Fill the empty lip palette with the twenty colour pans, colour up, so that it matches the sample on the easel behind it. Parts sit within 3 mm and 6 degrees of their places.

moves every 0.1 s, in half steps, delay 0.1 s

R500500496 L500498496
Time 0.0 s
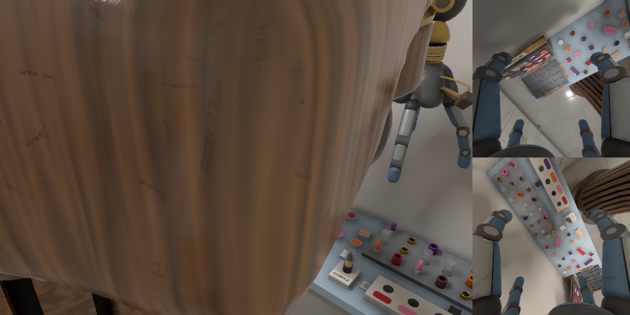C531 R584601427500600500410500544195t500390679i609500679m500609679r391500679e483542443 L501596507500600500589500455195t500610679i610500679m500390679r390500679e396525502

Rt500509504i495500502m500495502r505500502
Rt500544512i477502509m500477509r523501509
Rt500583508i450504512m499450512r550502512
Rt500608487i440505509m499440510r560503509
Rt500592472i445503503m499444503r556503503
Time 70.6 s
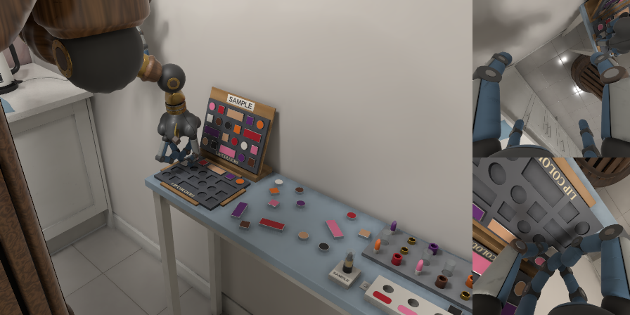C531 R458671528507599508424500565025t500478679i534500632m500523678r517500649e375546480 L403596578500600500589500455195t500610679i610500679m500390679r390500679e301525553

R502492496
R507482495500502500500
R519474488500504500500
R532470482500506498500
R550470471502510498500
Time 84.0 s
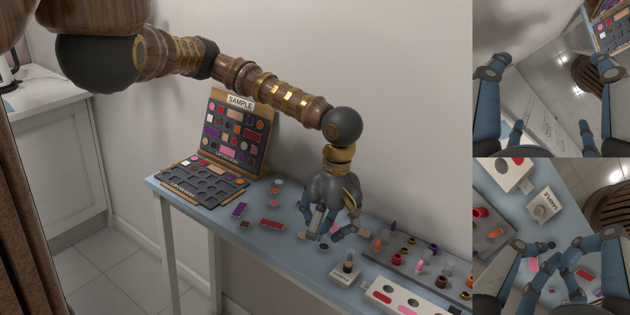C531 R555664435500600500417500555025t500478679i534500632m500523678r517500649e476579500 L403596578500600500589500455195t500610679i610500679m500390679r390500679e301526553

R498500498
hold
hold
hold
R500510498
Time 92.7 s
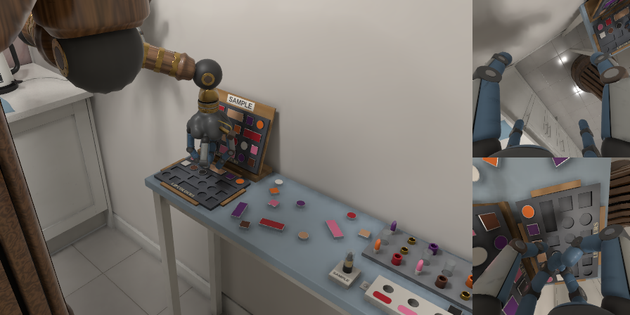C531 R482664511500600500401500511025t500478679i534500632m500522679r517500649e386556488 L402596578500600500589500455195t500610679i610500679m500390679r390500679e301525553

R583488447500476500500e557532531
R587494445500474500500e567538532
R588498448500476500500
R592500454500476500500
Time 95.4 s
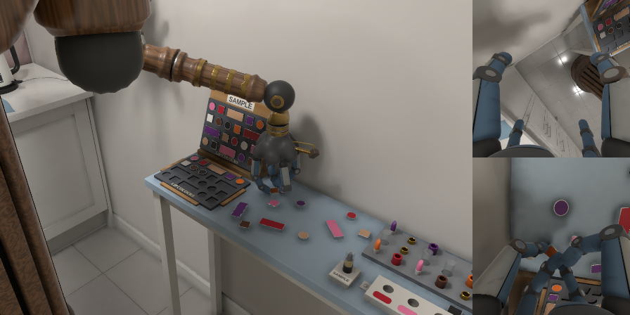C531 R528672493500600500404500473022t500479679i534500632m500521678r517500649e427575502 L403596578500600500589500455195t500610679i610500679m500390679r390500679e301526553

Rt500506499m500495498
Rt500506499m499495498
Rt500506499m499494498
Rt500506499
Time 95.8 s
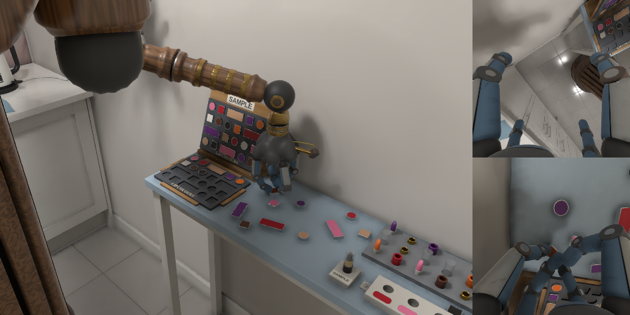C531 R528672493500600500404500473009t500487678i534500632m500516677r517500649e427575502 L403596578500600500589500455195t500610679i610500679m500390679r390500679e301526553

Rt500506499
Rt500508497
Rm499494496
Rm499493496
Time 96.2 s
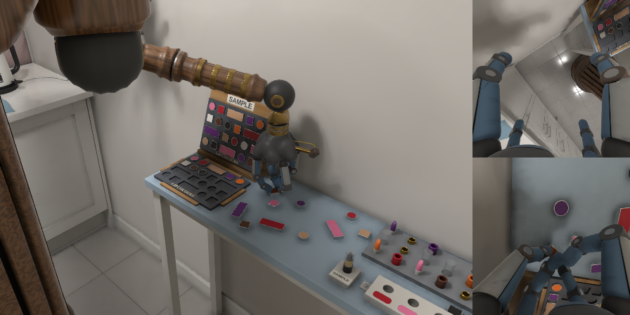C531 R528672493501600500404501473007t500490679i534500632m500517678r517500649e427575502 L403596578500600500589500455195t500610679i610500679m500390679r390500679e301526553

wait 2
R498500498
R498496498
R498490496e500504498
R498486498
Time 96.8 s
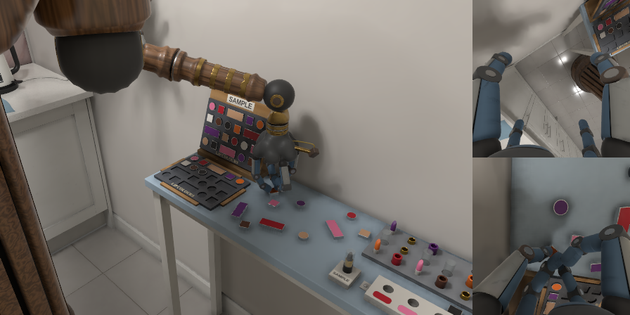C531 R527671493500600500404500473007t500490678i534500632m500517678r517500649e427574502 L403596578500600500589500455195t500610679i610500679m500390679r390500679e301526553

R490484497500496500500
R480480496500494500500
R466478496500492500500
R454480501500486500500
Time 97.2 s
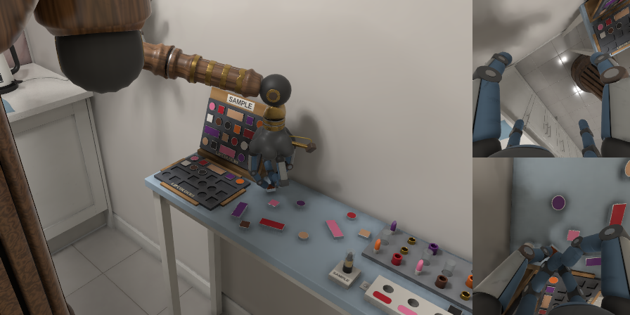C531 R524667493501600500405500470007t500490678i534500632m500517678r517500649e424573502 L403596578500600500589500455195t500610679i610500679m500390679r390500679e301525553

R439486505500482500500
R430492512500478502500
R423496521500472502500
R420498529500470500500
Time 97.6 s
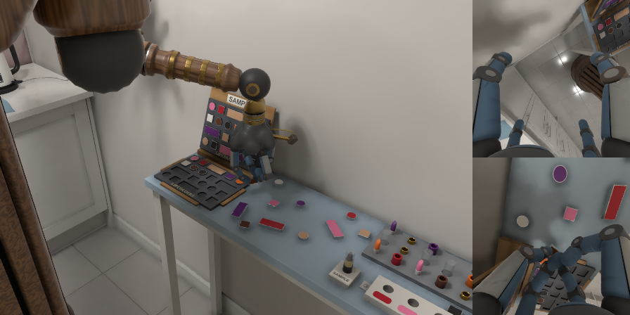C531 R510665495500600500410500455007t500490678i534500632m500517678r517500649e410571498 L402596578500600500589500455195t500610679i610500679m500390679r390500679e301525553

R421500537500470500500
R427500540500470502500e437500467
R435502537500472502500
R444504530500476502500
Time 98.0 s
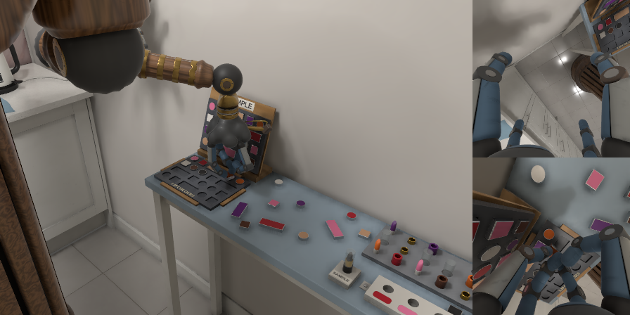C531 R492665504501600500423500436007t500490678i534500632m500517678r517500649e394570490 L402596578500600500589500455195t500610679i610500679m500390679r390500679e301526553

R455506523500482502500
R466508514500486500500
R477508507502490500500
R483506504502494500500
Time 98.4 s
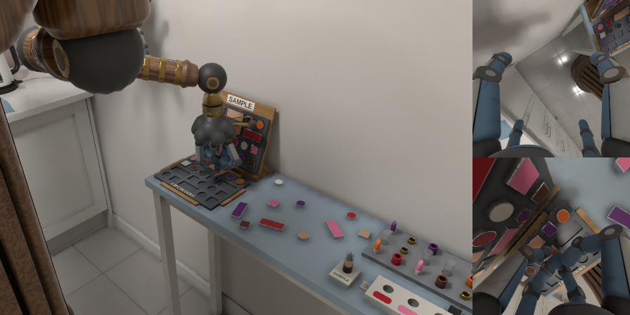C531 R483666509501600500433500426007t500490678i534500632m500517678r517500649e385570484 L403596578500600500589500455195t500610679i610500679m500390679r390500679e301526553

R492506501
hold
R500502498
hold
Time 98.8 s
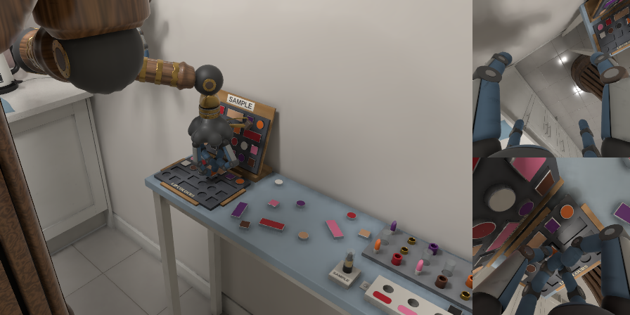C531 R481667509501600500434500425007t500490678i534500632m500517678r517500649e384570483 L403596578500600500589500455195t500610679i610500679m500390679r390500679e301526553

hold
R500498496500498500500
hold
hold
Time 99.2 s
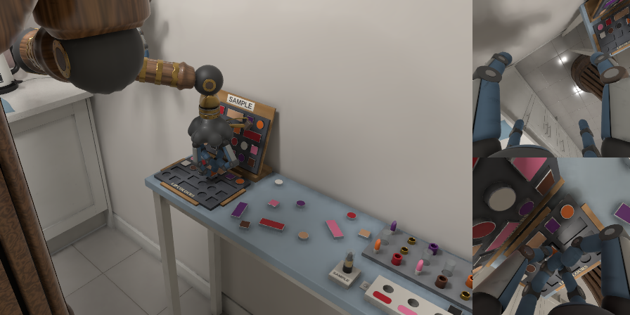C531 R481668509501600500435500424007t500490678i534500632m500517678r517500649e384571483 L403596578500600500589500455195t500610679i610500679m500390679r390500679e301526553

R502502498
R502506496
R500508496
R500510496
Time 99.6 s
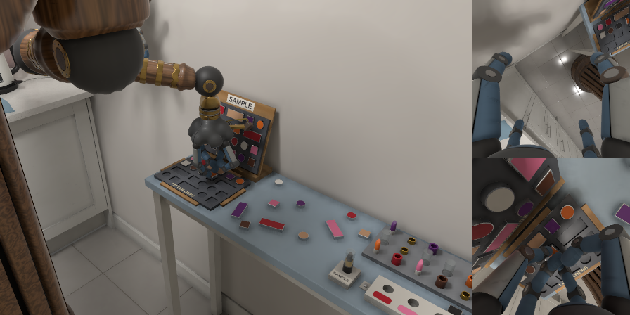C531 R481669509500600500435500424007t500490678i534500632m500517678r517500649e384571483 L403596578500600500589500455195t500610679i610500679m500390679r390500679e301526553

R500510496
R500508498
R500504498500502500500
hold
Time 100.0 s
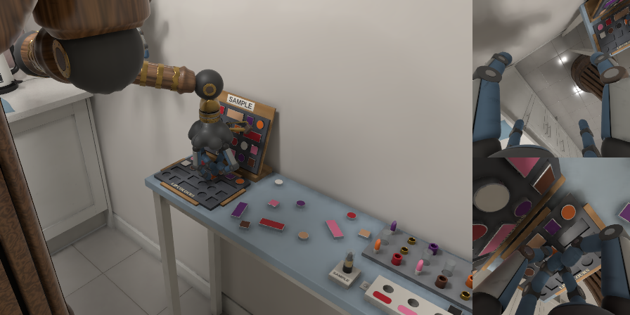C531 R481671509500600500434500424007t500490678i534500632m500518678r517500649e384572482 L403596578500600500589500455195t500610679i610500679m500390679r390500679e301526553

hold
Rt500495500m500503500
hold
hold
Rt500495501m500503500
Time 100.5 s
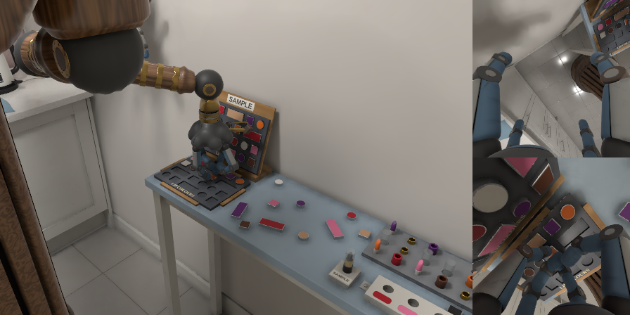C531 R481671509500600500434500425011t500488678i534500632m500519678r517500649e384572483 L403596578500600500589500455195t500610679i610500679m500390679r390500679e301526553

Rt500495501m500503500
Rt500495500
Rt500495500
Rt500496500m500500501
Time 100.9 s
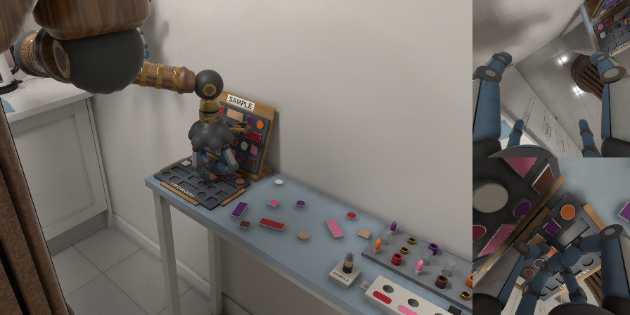C531 R481671509500600500434500425020t500482679i534500632m500522678r517500649e384572483 L403596578500600500589500455195t500610679i610500679m500390679r390500679e301526553

hold
hold
R502492496t500499500
R505484493500498500500
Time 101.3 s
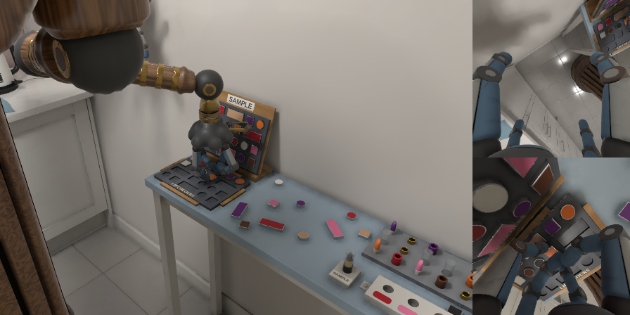C531 R481671509500600500434500425024t500479678i534500632m500522679r517500649e384572483 L403596578500600500589500455195t500610679i610500679m500390679r390500679e301526553

R512476483
R519470472500496500500
R531470459500494502500
R543474444500492500500e526510515
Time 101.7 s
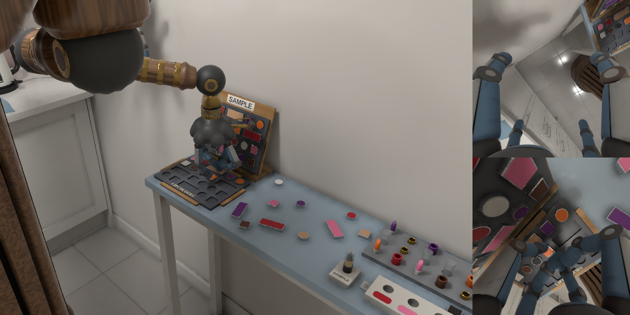C531 R483666506501600500436500423025t500478678i534500632m500522679r517500649e385570483 L402596578500600500589500455195t500610679i610500679m500390679r390500679e301526553

R552482431500490500500e534524516
R559488424500488500500
R561494420500488500500
R561498420500488500500
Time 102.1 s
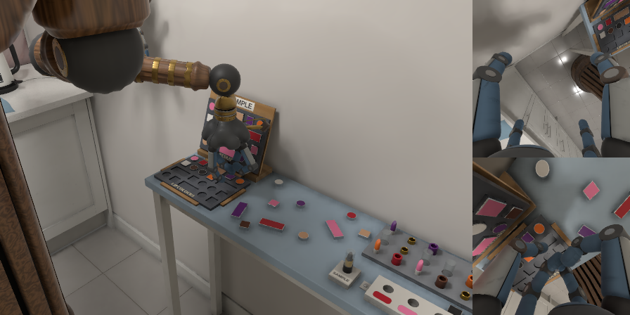C531 R495662492501600500442500419025t500478678i534500632m500522679r517500649e392574487 L403596578500600500589500455195t500610679i610500679m500390679r390500679e301526553

R562500418500488500500
R559500420500488500500
R559500420500488500500
R559500422500488500500
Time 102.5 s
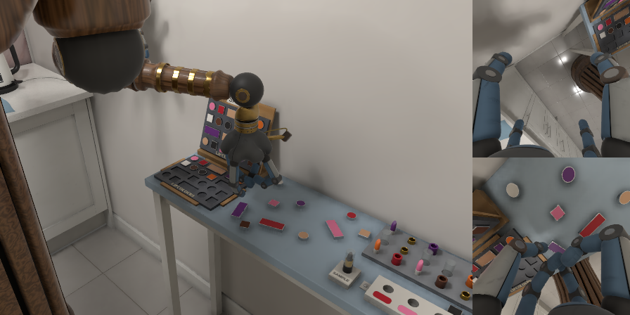C531 R508661475500600500450500414025t500478678i534500632m500522679r517500649e406582493 L403596578500600500589500455195t500610679i610500679m500390679r390500679e301526553

R555502428498490500500e574544506
R547504439498492500500e562540501
R533508455500494500500
R522510468500496500500
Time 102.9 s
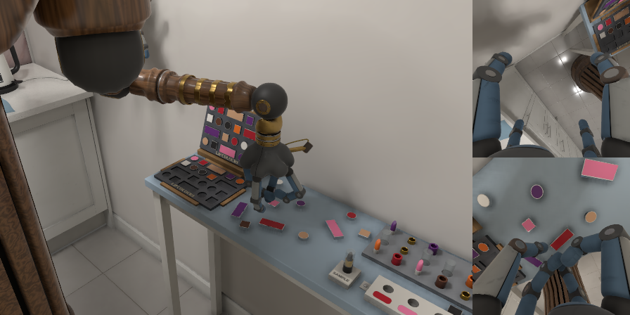C531 R520662460500600500457500410025t500478678i534500632m500522679r517500649e423591495 L403596578500600500589500455195t500610679i610500679m500390679r390500679e301526553

R512510481
R507508491
hold
hold
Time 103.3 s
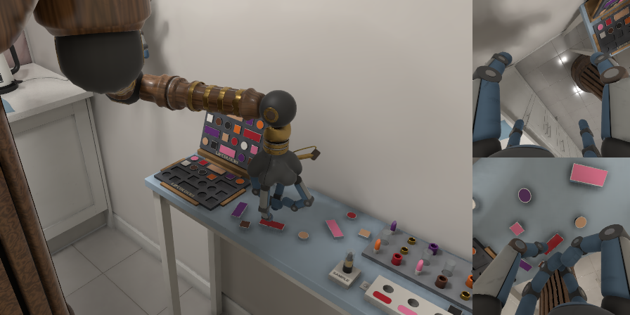C531 R524664456500600500459500409025t500478678i534500632m500522679r517500649e428594495 L402596578500600500589500455195t500610679i610500679m500390679r390500679e301526553

hold
R500512498500498500500
R500524498
R500528498500498500500
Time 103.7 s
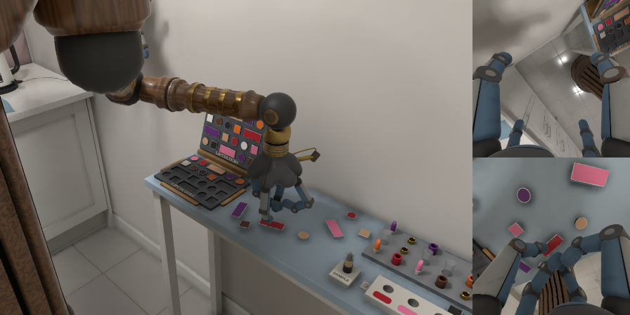C531 R524666456500600500459500409025t500478678i534500632m500522679r517500649e428595494 L403596578500600500589500455195t500610679i610500679m500390679r390500679e301526553

R502528498
R502522496
R500514496
R500506498
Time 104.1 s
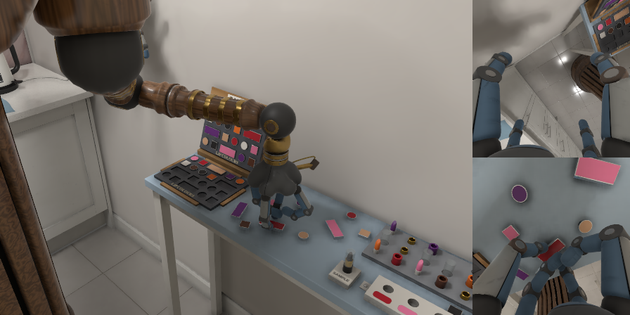C531 R524672455500600499460499408025t500478678i534500632m500522679r517500649e427597493 L403596578500600500589500455195t500610679i610500679m500390679r390500679e301526553

hold
hold
Rt500506499m500494498
hold
Rt500506499m500494498
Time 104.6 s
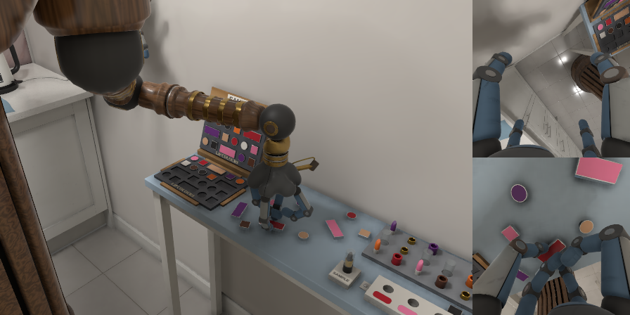C531 R524672456500600500460500408019t500481678i534500632m500520678r517500649e427597493 L403596578500600500589500455195t500610679i610500679m500390679r390500679e301526553

Rt500506499m500494498
Rt500506499m500494497
Rt500506499m500494497
Rt500506499m500494496
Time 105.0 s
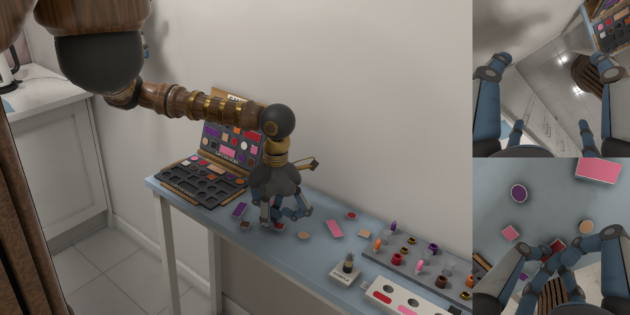C531 R524672456500600500460500408008t500487677i534500632m500515677r517500649e427597493 L402596578500600500589500455195t500610679i610500679m500390679r390500679e301526553

R500502498
Rt500506498
Rt500508497
Rt500507497m500492496
hold
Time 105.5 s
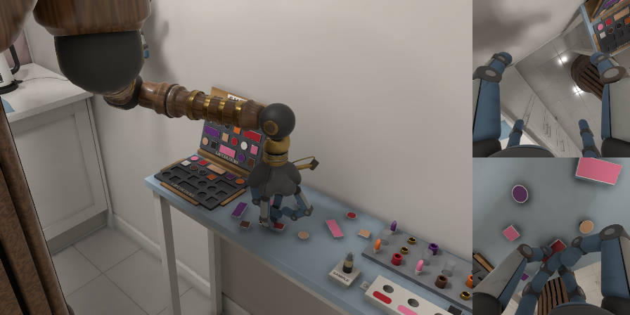C531 R524672456500600500460500408008t500489678i534500632m500517677r517500649e427597493 L402596578500600500589500455195t500610679i610500679m500390679r390500679e301526553

hold
R500500496
R500496496
R500492498
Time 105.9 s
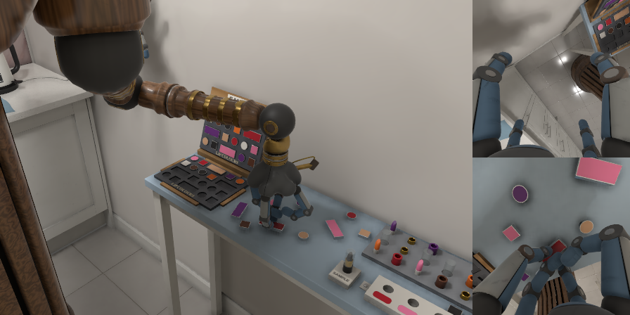C531 R524672456500600500460500408007t500490678i534500632m500517678r517500649e427597493 L403596578500600500589500455195t500610679i610500679m500390679r390500679e301526553

R498488502
R493482507500502500500t500507497
R486478515500504500500
R479480528500506500500
